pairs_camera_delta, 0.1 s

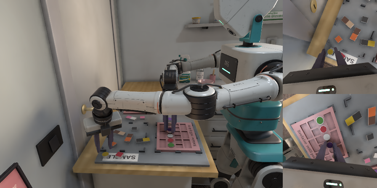R 137 168 875, 5 94 34, -81 -16 56, 28. L -153 218 745, -10 79 61, 91 -18 38, 38. Base. Camera 509, -5 -94 -34

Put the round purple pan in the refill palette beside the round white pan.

R: position x=+0 y=+3 z=+2 grip=-5 | L: position x=+1 y=+12 z=+3 | base forward=+0 left=+0 turn_left=+0.0
